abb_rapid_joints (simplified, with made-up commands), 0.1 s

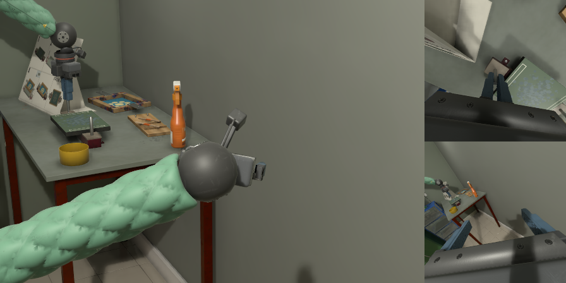R joints 19 26 4 91 93 -81 124, 817 -334 243, 34 90 -27, 91 -39 -13, 110. L joints 4 92 -39 92 -88 55 36, 512 821 92, -1 0 -100, 58 -81 0, 9. Torso joints 757. Base. Camera 583 -1394 639, 18 93 -31, 98 -19 -1
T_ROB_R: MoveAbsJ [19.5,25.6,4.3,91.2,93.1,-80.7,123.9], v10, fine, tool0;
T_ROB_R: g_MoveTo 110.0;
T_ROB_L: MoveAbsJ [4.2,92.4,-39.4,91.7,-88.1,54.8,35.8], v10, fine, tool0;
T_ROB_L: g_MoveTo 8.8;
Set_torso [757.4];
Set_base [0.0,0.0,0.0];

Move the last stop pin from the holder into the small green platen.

T_ROB_L: MoveAbsJ [4.2,92.1,-39.4,91.6,-88.3,54.5,35.9], v20, fine, tool0;
T_ROB_L: g_MoveTo 0.0;
Set_base [-0.1,0.0,0.0];
